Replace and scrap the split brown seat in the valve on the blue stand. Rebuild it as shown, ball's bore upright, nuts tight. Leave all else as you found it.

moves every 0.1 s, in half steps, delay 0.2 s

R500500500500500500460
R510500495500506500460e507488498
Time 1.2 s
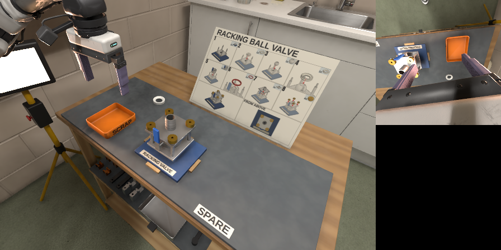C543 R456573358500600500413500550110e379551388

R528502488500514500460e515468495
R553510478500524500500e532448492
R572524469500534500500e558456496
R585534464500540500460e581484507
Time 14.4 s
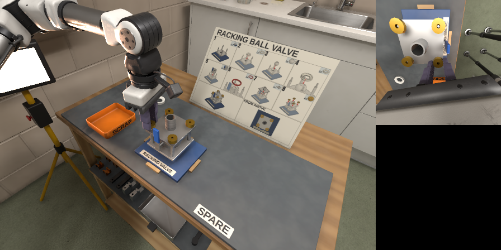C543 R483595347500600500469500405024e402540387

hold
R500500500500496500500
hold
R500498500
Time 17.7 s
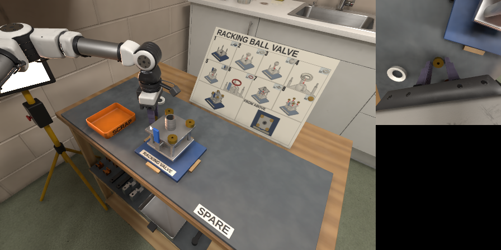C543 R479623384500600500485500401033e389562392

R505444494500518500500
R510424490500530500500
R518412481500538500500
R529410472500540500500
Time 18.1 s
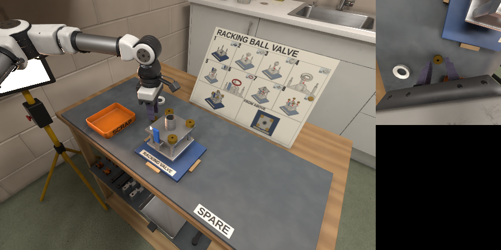C543 R479616384500600500478500402033e389559392

R540418460500542500500
R546426450500542500500
R553436443500542500500
R560446436500542500500
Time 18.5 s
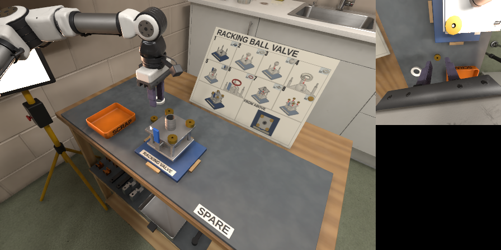C543 R485598378500600500451500413033e396551390

R565462433500542500500
R568476430500542500500
R563496433500540500500
R554516441500536500500
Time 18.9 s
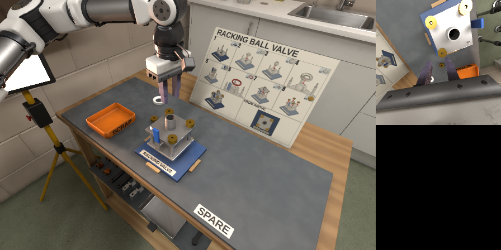C543 R499586363500600500424500435033e416545387

R540534458499530499500
R525546474499524499500
R511544488500516500500
R504536496
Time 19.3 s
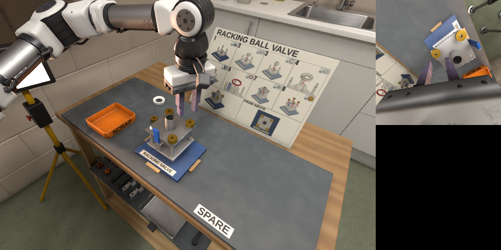C543 R509590352500600500410500456033e427548385

R501520499
hold
hold
hold
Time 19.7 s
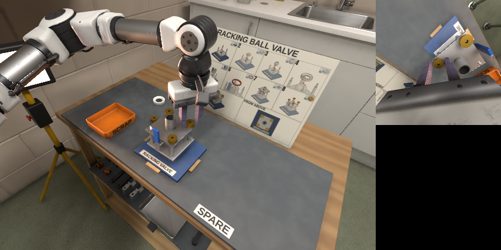C543 R510596350500600500408500460033e428550385

R500500500500500500468
hold
hold
hold
hold
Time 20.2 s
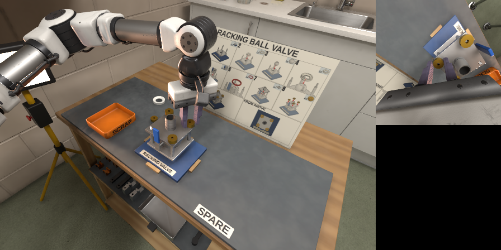C543 R510596351500600500408500460024e427551385

hold
R499500501500482500500
R499500501500436500500
R499500501500396500500
R500500500500380500500
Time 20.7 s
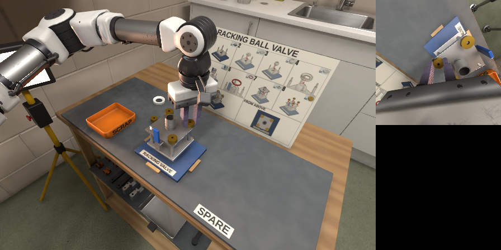C543 R510596351500600500413500451024e427550385

R500500500500378500500e494476495
R499500501500378500500
R499500501500396500500
R499500501501440501500
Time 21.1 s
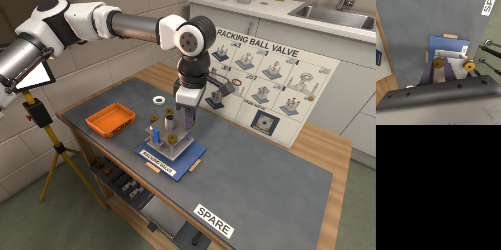C543 R510596351501600500492500400023e425544384

hold
hold
R500500500500500500515
R500500500500500500504
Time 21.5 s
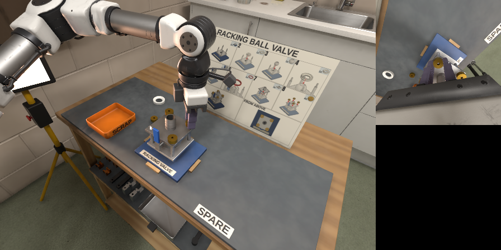C543 R510596351500600500518500402023e425542383

R497500500
R484500493
R471500487
R474498495
R488498510
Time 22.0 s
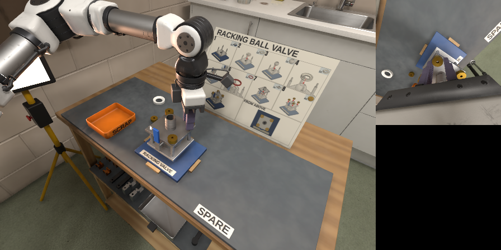C543 R508596350500600500518500402028e424541384

R523500519
R560502518
R560502509
R530502495
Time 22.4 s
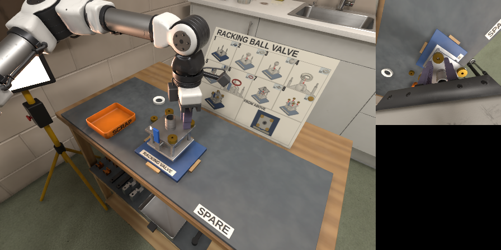C543 R511596351500600499518499402028e426542383

R478498482
R440496482
R442498492
R472498507
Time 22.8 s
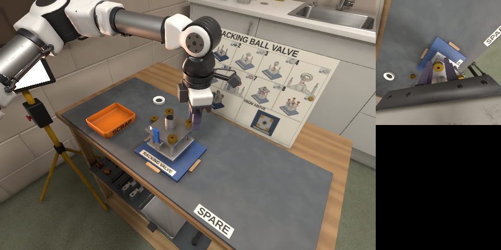C543 R511596351500600500518500402028e428542383

R522500518
R562502519
R560502509
R528502496
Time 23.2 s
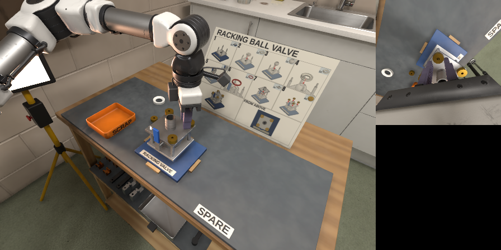C543 R509596351500600499518499402028e422541384

R478500482
R441498481
R442498492
R472498507
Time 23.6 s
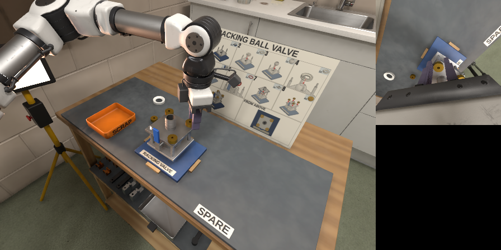C543 R511596350500600500518500402028e428541383

R522500518
R560502518
R558502508
R528502493
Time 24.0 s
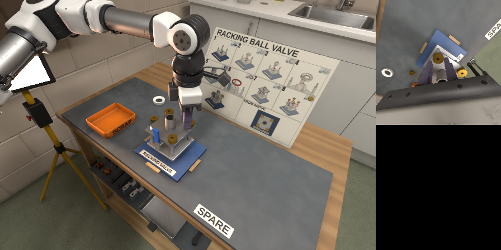C543 R511595351500600499518499402028e426541383

R480498484
R440498482
R442498492
R472498507
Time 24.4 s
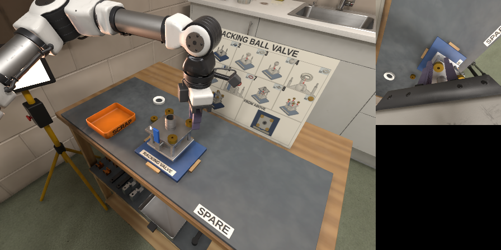C543 R511596351501600500518500402028e428541382

R522500518
R560502518
R560502509
R528502493
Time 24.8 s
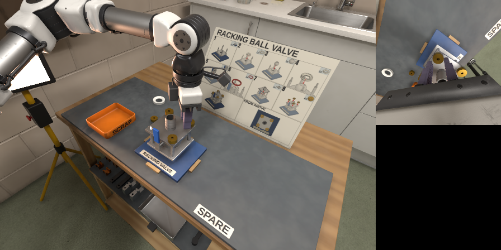C543 R509595351500600499517499402028e422541384

R478498482
R440496482
R443498485
R471498490
